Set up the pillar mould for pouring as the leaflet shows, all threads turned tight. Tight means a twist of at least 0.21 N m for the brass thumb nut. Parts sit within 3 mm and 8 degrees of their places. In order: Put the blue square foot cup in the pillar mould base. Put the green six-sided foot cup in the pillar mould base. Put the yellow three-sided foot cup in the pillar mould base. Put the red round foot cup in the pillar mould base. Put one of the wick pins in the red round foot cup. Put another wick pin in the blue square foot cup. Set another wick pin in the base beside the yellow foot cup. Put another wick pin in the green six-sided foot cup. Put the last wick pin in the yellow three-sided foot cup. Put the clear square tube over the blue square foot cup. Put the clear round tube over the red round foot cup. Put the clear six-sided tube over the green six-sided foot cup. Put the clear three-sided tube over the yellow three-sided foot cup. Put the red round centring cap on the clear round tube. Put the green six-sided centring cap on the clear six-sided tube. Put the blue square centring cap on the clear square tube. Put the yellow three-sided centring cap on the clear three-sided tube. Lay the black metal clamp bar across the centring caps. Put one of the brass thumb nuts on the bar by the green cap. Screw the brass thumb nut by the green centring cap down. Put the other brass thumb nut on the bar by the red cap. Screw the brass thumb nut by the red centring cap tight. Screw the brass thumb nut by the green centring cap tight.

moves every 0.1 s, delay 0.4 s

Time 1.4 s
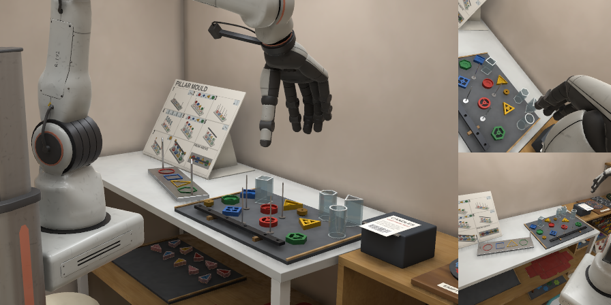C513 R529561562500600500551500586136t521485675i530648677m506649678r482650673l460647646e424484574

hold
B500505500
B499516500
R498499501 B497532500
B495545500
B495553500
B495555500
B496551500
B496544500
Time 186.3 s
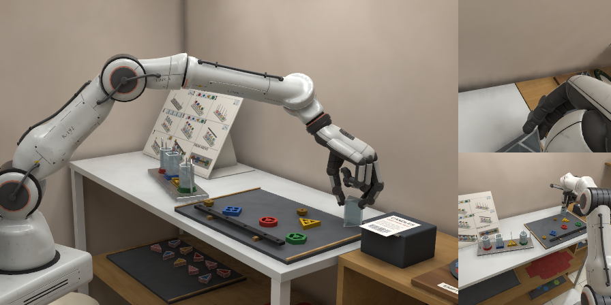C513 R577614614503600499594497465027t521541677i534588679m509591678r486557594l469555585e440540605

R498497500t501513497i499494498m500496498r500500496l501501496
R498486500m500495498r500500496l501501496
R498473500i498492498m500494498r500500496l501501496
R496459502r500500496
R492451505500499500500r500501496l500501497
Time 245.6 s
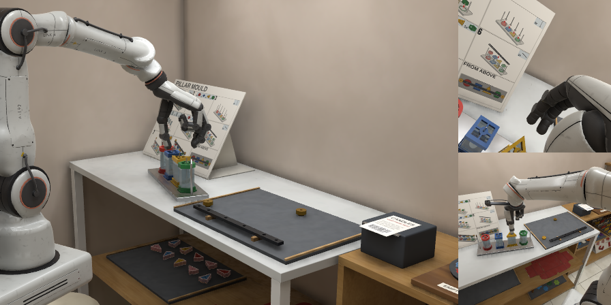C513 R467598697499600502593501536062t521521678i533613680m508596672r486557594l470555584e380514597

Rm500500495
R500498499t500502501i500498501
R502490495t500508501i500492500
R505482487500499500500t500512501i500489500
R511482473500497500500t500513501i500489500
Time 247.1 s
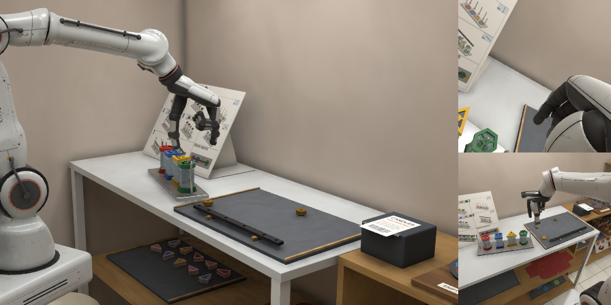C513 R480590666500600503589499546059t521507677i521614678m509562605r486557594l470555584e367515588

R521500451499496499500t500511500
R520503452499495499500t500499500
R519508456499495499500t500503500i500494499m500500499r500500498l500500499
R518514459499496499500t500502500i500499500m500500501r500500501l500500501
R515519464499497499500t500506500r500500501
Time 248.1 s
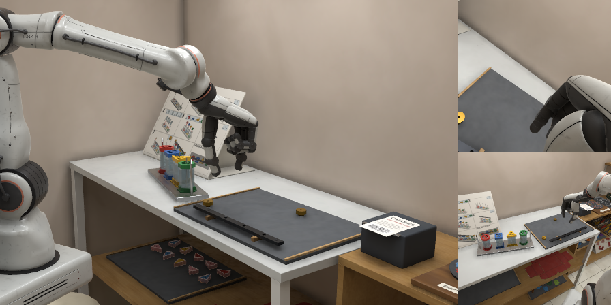C513 R501595616504600504580495560027t521531677i522598678m509561605r486557594l470555585e375514595

R500522499t500501500
R499511500
hold
hold
hold
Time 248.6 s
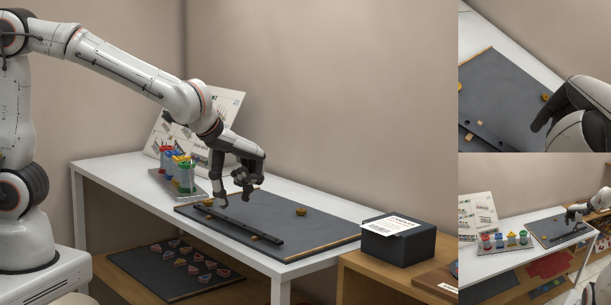C513 R505613608504600504578495562025t521534677i521599678m509561606r486557594l470555585e384515594

hold
R499500501
R499500502
hold
hold
hold
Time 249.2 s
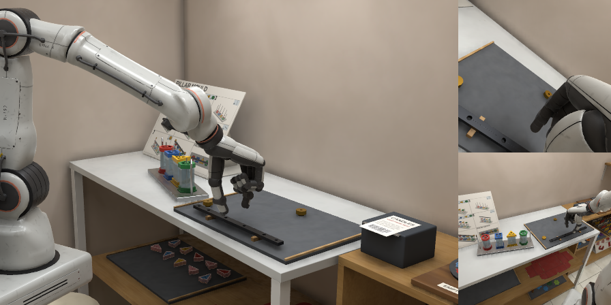C513 R504616608504600503578494562025t521534677i521599678m509561606r486557594l470555585e384515594

R499511500t500505500i500494500
R499523500
R499524501t500505500i500493500
R499518500t500505500i500493500
R499509500t500505500i501493500
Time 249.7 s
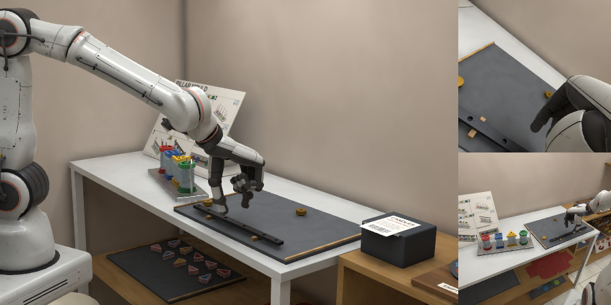C513 R504616609505600503578494562025t521534677i521599678m509561606r486557594l470555585e384515594

Rt500505500i501493500
Rt500505500i501493500
Rt499505500i500493500
Rt499505500i500493500
Rt500501499i500497499
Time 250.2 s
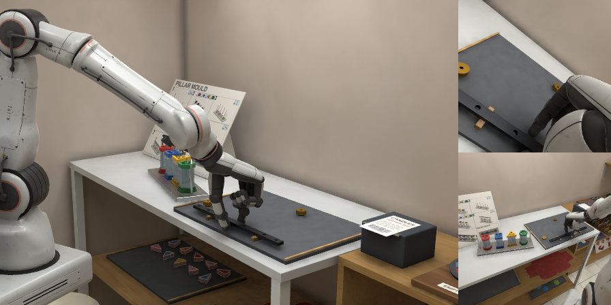C513 R504626609504600504578494562011t522543677i522588679m509561606r486557594l470555585e389515594

Rt501507498i501492497m500500498r500500498l501501498
Rt502514495i503486494m500499495r500500496l501500496
Rt502519494i503482493r500500496l501501496
Ri503484494m500500495r500500496l501501496
R500497500m500500495r500500496l501501496
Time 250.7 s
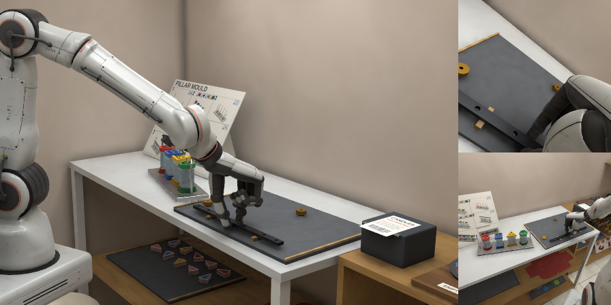C513 R504626609504600504578494562005t521546677i522582679m509561606r486557594l470555585e389515594

R500487500r500500496
R499474501i502483494m500500496r500501496l500501497
R498460504m500500496r500501496l500501497
R496451507
R494448512500501501500m500500496r499501496l500501497
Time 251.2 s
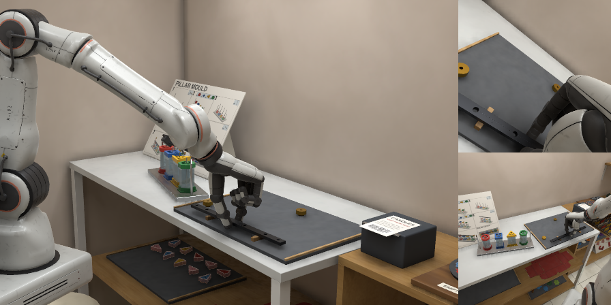C513 R504625609504600504578494562002t521547676i523581678m509561598r486557588l470557579e389515594

R491451519500502501500m500500496l500501497
R488458528500502500500
R484463536500503500500m500501497r500502498l500501499
R481476542500503501500
R479485547500504500500m500502498r500502499
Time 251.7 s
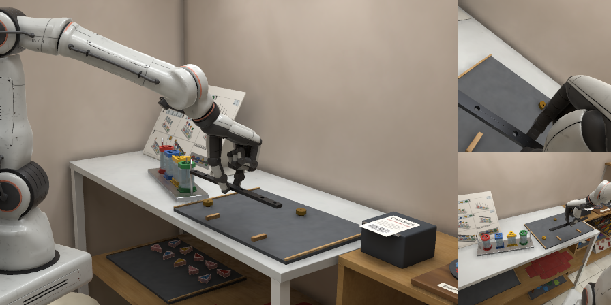C513 R502602613504600503579494561003t521547676i523581678m509562593r486558582l470558574e378514595

R478494548500504500500
R477497551501504500500
R478500550501504500500
R478500549501504500500
R478499549501504501500
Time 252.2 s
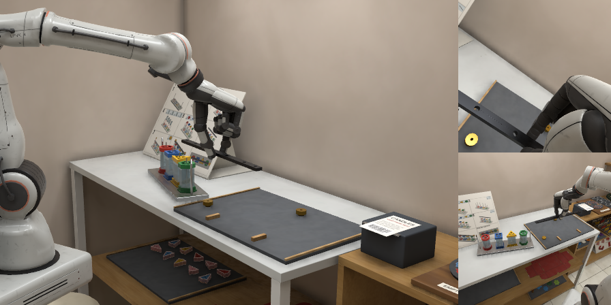C513 R493588634505600502583495555003t521547676i523581678m509563589r486560580l469559572e365515593

R477499549502504501500
R478499549502504500500
R478500549501504500500
R478500548501504501500
R478500549501504501500
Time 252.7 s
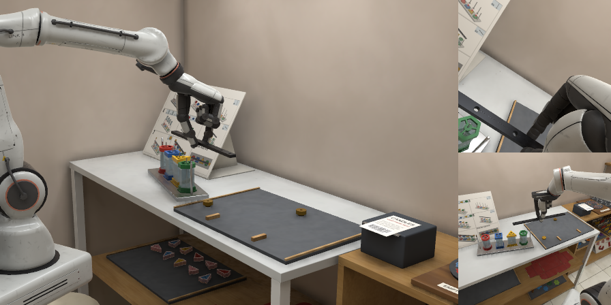C513 R481588662504600501588496548004t521547676i523581678m509564589r486560580l469559572e364516586

R479502547501504500500
R480504545501503500500
R482507541501503500500
R484510535501503501500
R489515523
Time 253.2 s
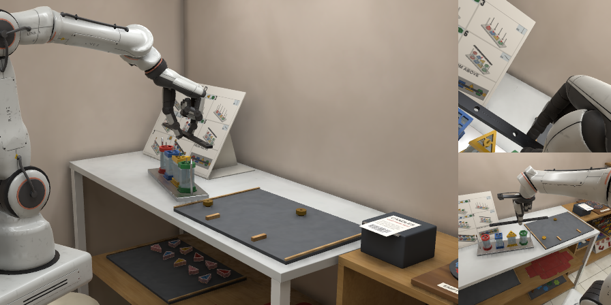C513 R469588688505600501591495540004t521547676i523581678m509564589r486560580l469559572e373515588

R495516511
R499510502501500500500
hold
hold
R500499499
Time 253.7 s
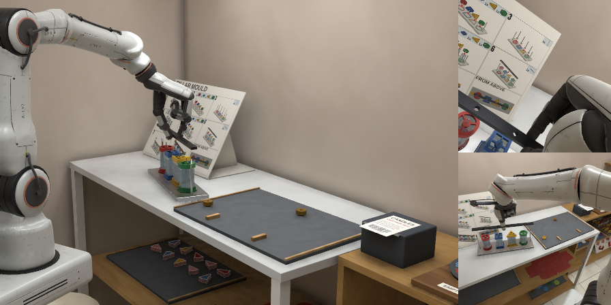C513 R461594707505600501593495536004t521547676i523581678m509564589r486560580l469559572e381515599

hold
hold
R500499498
hold
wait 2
R501503499
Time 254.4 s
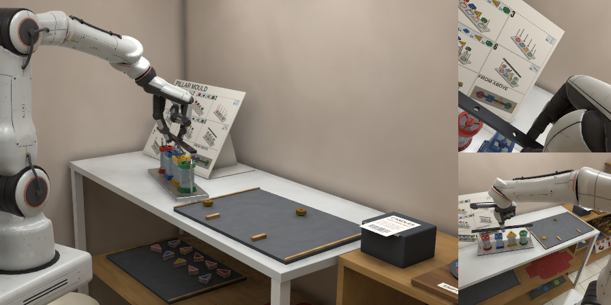C513 R461595707505600502593495536004t521547676i523581678m509564589r486560580l469559572e381515600

R501507500499501500500
R500509500498502500500
R500508500
R500506500500501499500
R500504499
R499503499
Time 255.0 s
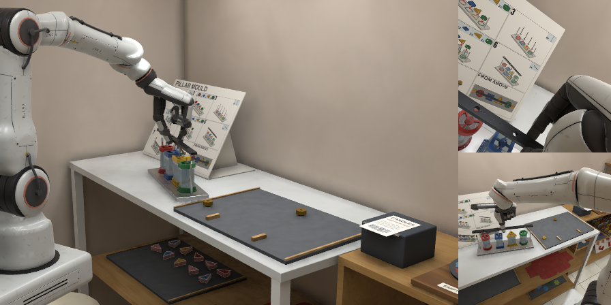C513 R461597707505600501594495535004t521547676i523581678m509564589r486560580l469559572e382515600

R500503499
R500503499
R500503499
hold
R500500500
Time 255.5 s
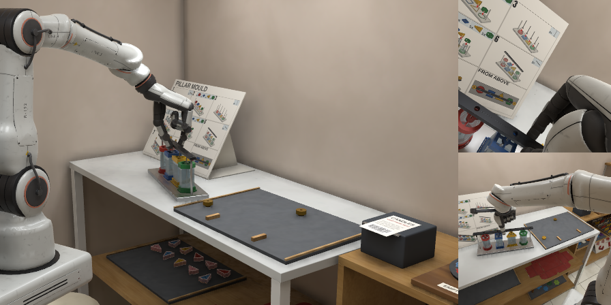C513 R462601707506600500594494533004t521547676i523581678m509564589r486560580l469559572e382515602

hold
hold
R500502499
R500505499t503518495r499501499
R500507499
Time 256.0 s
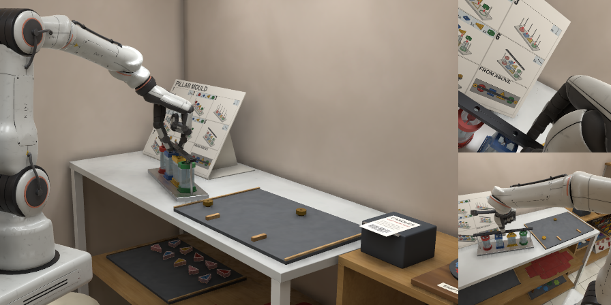C513 R462602707506600500594494534004t521547676i523581678m509564589r486560580l469559572e382515602

R500506500
R500505499
R499504499
hold
hold
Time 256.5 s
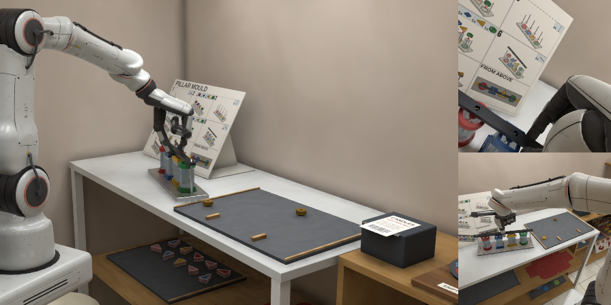C513 R462605707506600500594494534004t522547676i523581678m509564589r485561579l469560572e383515603

R500503499
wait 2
R499502499
R499501499
R499501499
hold
R499502499
hold
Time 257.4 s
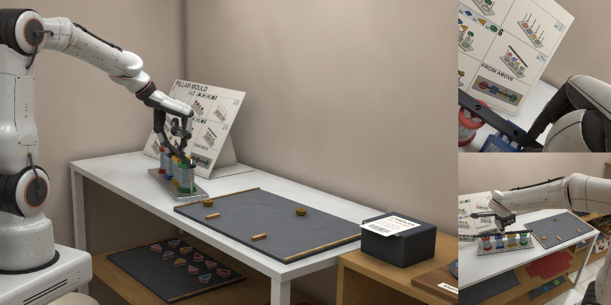C513 R462605707506600500594494534003t521548676i523581678m509564589r485561579l469560572e383515603

R500501499
R500500499
hold
hold
hold
R500499499t502513496i502487496
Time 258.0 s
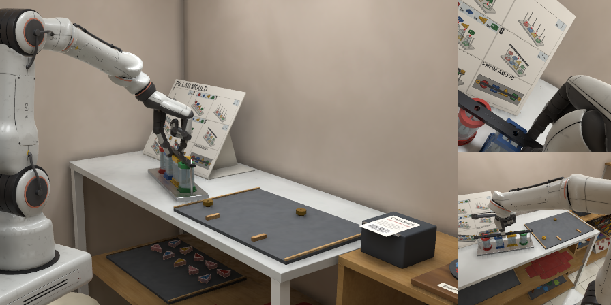C513 R461606707506600500594494534004t522548676i523581678m509564589r485561579l469560572e383515603

Rt501505499i501496499
R500498499t500499500i500501500
R500497500
R500496500t500498500i499501500
R500494499t500498500i499502500
R500487499t500495500i499507500m500499502r500499502l500499502
R500481499t500494500i499509499m500500503l500500504
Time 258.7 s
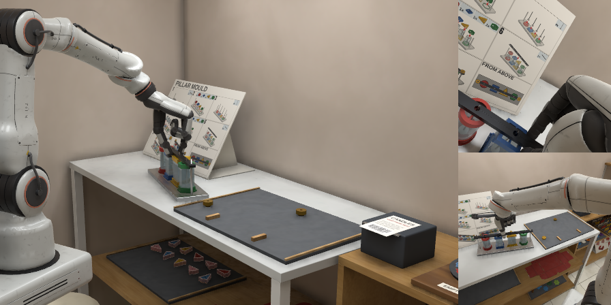C513 R461606707506600500594494534005t521547677i523582679m509564589r485561579l469560572e383515603

R500480499t500497500m500498510r500497508l500498505
R500484499t501500500i499503500m500499506r500498506l502497508
R500491499t500501500m500499510
Rt500501500i500499500m499500507r500500503l501500504
Rm499500507r500500503l500500503
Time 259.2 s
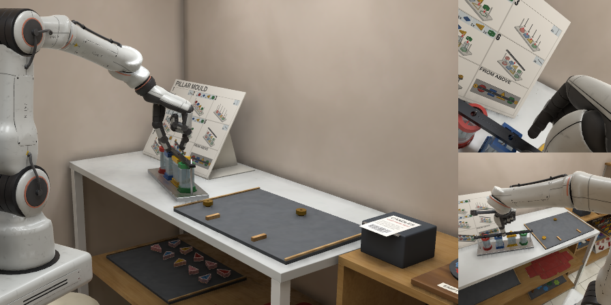C513 R461601707506600500594494534014t521541677i522588678m509563590r485560581l468559574e382515602

R500500500r500500503
Rm500500502r500500503
Rr500500503l501499501
Rt500499500i500502501m500500502
Rt499487502i500516503m499499514
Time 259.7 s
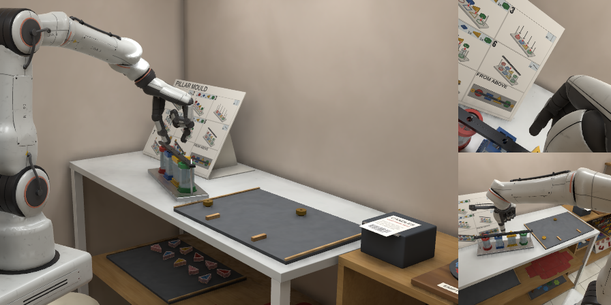C513 R461597707506600500594494533015t521541677i522592678m509561603r486558589l469557582e382515601

Rt500468503i505535503m497517546
Rt500452500i510541501m496558567r500500501
Rt501461498i508532498m499577556
Rt500474495i507523495m503562524
Rm504533502
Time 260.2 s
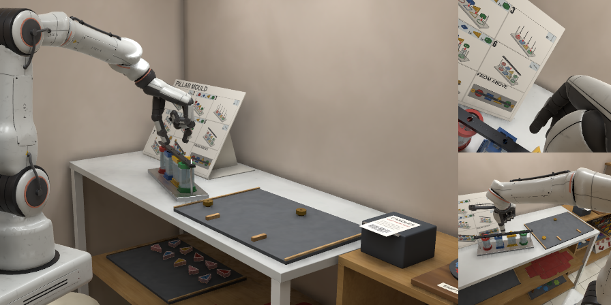C513 R461597707506600500594494533019t521538677i522597680m509560609r486558593l469555585e382515601

Rm502517499
hold
hold
Rm500501500
hold
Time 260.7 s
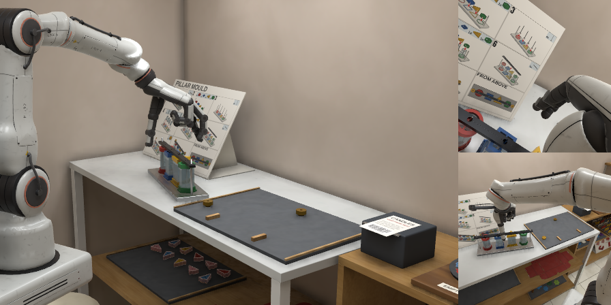C513 R461597707506600500594494534136t521486675i533645678m509642677r486557594l470555585e382515601

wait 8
R502489494t500511502i501497500m500496500
R506481486500499500500t500516502i501492500m500490500
R513480471500497501500t500516501i501491499m500488500
R519488458500497502500t500512500m500488500
R522492451500497502500t500511500i500494499m500488500
R523495449500496501500t500513500i500489500m500488500
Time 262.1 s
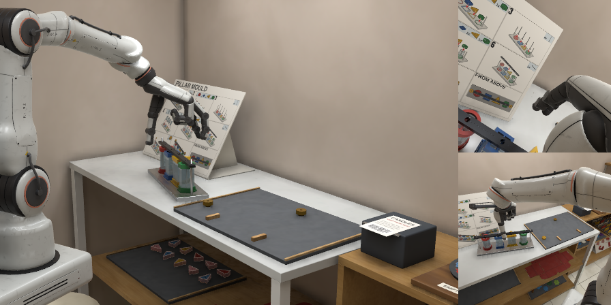C513 R462594706506600500594494534132t521490676i533641679m509647678r486557594l470555585e382515601

R523498450500496501500t500514500i500487500m500488500
R522500450499497501500t500511500i500488500m500488500
R521504452499497501500t500509500i500488500m500488500
R521509454499497501500t500508500i500488500m500488500
R520516459499497500500t500508500i500488500m500488500
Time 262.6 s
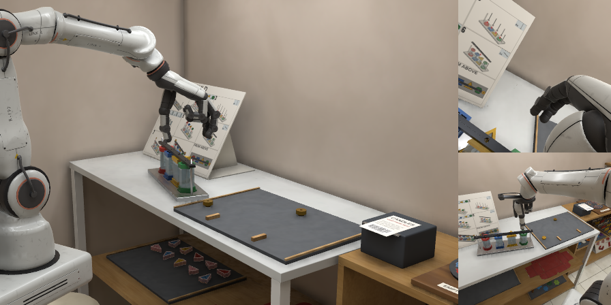C513 R472589682503600501591497541093t521512677i534627678m509627678r486557594l470555585e374515589

R516523464499497500500t500508500i500488500m500488500
R512530472499498500500t500501500i500499500m500499500
R509534481499499500500i500499500m500499500
R506537487t500498500i500499500m500499500
R503536492t500504499i500496499m500495499r500500499l501500499
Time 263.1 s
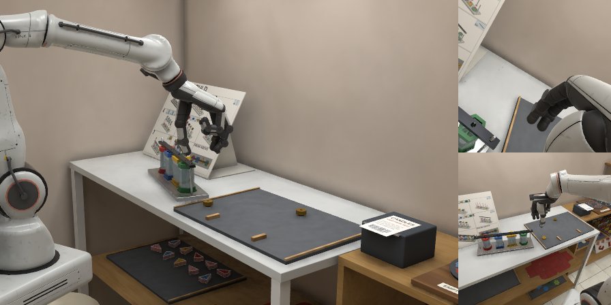C513 R483594658501600501588499547059t521527677i534608678m509608678r486557594l470555585e367515588

R501529496t500502500i500498500m500498500r500499500l501500500
R500522498t500502500
R500512499t500504500i500498500m500498500r500500499l500501499
Rt500501500i499500500m500499500r500501500l500501500
R500499500500499500500t500504500i500498500m500497500r500501499l500500499
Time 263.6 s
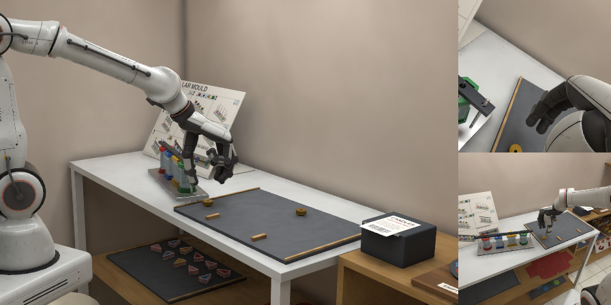C513 R487613650500600500587500548052t521529676i534603677m509602678r486557593l470555584e370515591

Rt500499500i500500501m501500500r500500501l500500501
Rm500501500
R499501500t500502500i500498500m500497500
R500510500t500504500i500493499m500495500
R500519500
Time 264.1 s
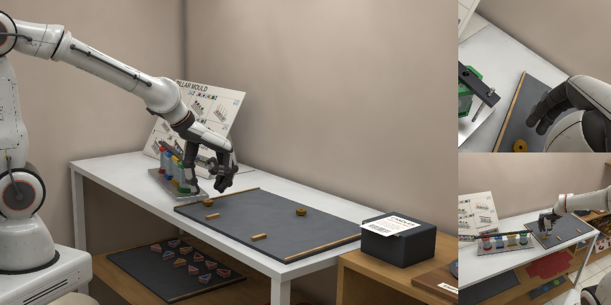C513 R487617650500600500587500549047t521533677i533602678m509601678r486558593l470556584e372515592

R500521500t500504500i500495500m500495500
R500516500t500504500i500496500m500495500
R500508500i500496500m500495500
R500502500t500504500i500495500m500495500
Rt500504500i500496500m500495500
Rt500504500i500496500m500495500
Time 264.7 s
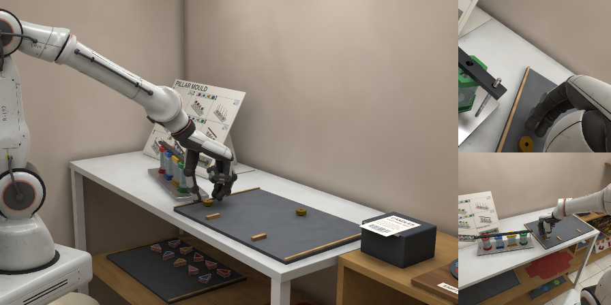C513 R487624650499600500587501549038t521536676i534595678m509596678r486557594l469556585e376514594

Rt500504500i500495500m500495500
Rt500504500m500495500
Rt499500500i500495500m500495500
Rt500503499i500499499m500499499
R499498500t500507498i499498499m500498498r500500498l501500498
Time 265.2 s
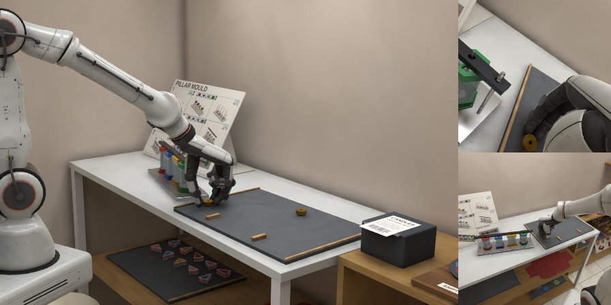C513 R487626650500600500587500549025t522542677i534589678m509587678r486557594l469556585e377514594

R499489500t501512497i499498499m500498498r500500496l501501496
R500476500i499496499m500496498r500500496
R500462500500499500500r500500496l501501496
R499454501500497500500i499494498m499495498r500500496l501501497
R499449503500494500500r500501496l501501497
